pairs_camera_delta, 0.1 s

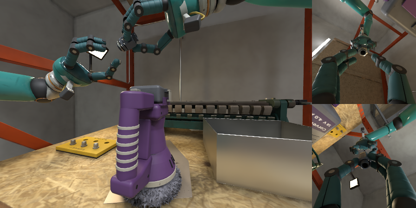R -54 -152 250, -91 35 22, -38 -47 -80, 20, tips 0 -19 145, 12 16 146, -12 19 147. L -122 -122 267, 91 -35 -21, 35 40 85, 35, tips 0 26 146, 12 -25 147, -12 -25 147. Base. Camera 1105, 0 -100 -1

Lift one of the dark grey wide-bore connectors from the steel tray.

R: rotation rx=-15.5 ry=+5.9 rz=+3.6 grip=-14 thumb thumb_x=+0 thumb_y=+26 thumb_z=-12 index index_x=+0 index_y=-18 index_z=-7 middle middle_x=+0 middle_y=-23 middle_z=-9 | L: position x=+3 y=-1 z=+0 rotation rx=+15.5 ry=-5.9 rz=-3.6 grip=+1 thumb thumb_x=+0 thumb_y=+0 thumb_z=+0 index index_x=+0 index_y=+0 index_z=+0 middle middle_x=+0 middle_y=+0 middle_z=+0 | base forward=+0 left=+0 turn_left=+0.0
